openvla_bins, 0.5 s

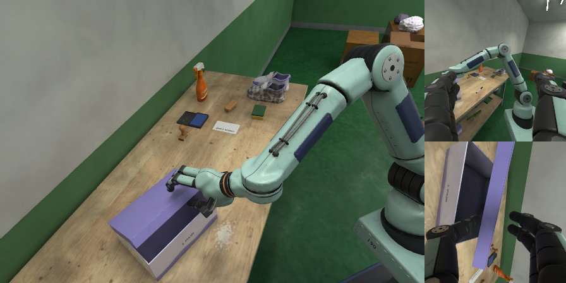R -81 150 744, -67 25 70, -59 -74 -31, 56, tips 0 -40 177, 15 38 178, -15 38 178. L 383 144 260, -16 -60 78, 96 -28 -2, 152, tips 0 92 177, 15 -91 178, -15 -91 178. Camera 843, -6 -74 -67

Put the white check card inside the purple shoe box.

81 57 113 126 120 115 95 128 128 128 128 128 128 128 128 128 128 128 128 128 128 128 255 128 128 128 128 128 128 128 128 128
